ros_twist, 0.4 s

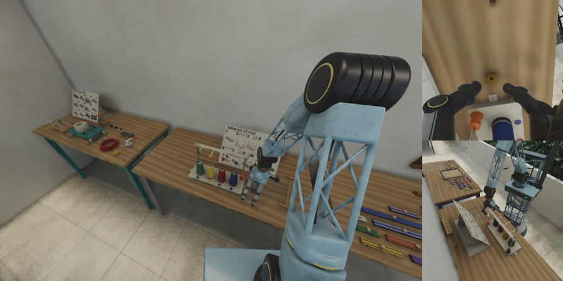R 533 -56 43, 0 1 -100, -84 55 1, 40, tips 0 -33 176, 30 125 157, 0 30 178, -30 125 157. Base. Camera 25 206 827, 77 3 -64, 3 -100 0

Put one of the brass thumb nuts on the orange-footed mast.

twist: {linear: {x: 0.000, y: -0.001, z: -0.007}, angular: {x: 0.00, y: 0.01, z: 0.01}}
gripper: {position: 0.040}
thumb: {thumb_x: 0.000, thumb_y: 0.000, thumb_z: 0.000}
index: {index_x: 0.000, index_y: 0.000, index_z: 0.000}
middle: {middle_x: 0.000, middle_y: 0.000, middle_z: 0.000}
ring: {ring_x: 0.000, ring_y: 0.000, ring_z: 0.000}
cmd_vel: {linear: {x: 0.000, y: 0.000}, angular: {z: 0.000}}
